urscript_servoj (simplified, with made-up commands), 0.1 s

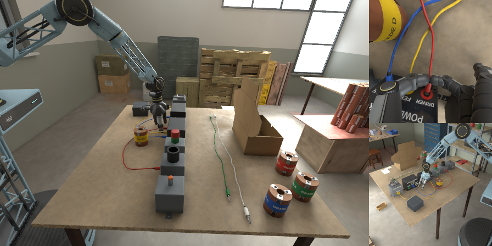R joints -1 54 15 91 -33 37 -48, 804 118 816, 9 -11 -99, 9 99 -10, 0, tips 0 -15 158, 30 107 170, 0 8 158, -30 109 170. Torso joints 523. Base. Camera 697 -836 1360, 23 86 -46, 97 -24 4
servoj([-0.0261, 0.9347, 0.2605, 1.5811, -0.5747, 0.6501, -0.8425])
rq_move(255)
set_thumb([0.000, -0.015, 0.158])
set_index([0.030, 0.107, 0.170])
set_middle([0.000, 0.008, 0.158])
set_ring([-0.030, 0.109, 0.170])
set_torso([0.523])
set_base([0.000, 0.000, 0.0000])

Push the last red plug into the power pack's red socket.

servoj([-0.0206, 0.9457, 0.2663, 1.5607, -0.5761, 0.6596, -0.8623])
set_thumb([0.000, 0.002, 0.147])
set_index([0.030, 0.104, 0.172])
set_middle([0.000, -0.015, 0.143])
set_ring([-0.030, 0.112, 0.168])
set_base([0.000, 0.000, 0.0003])
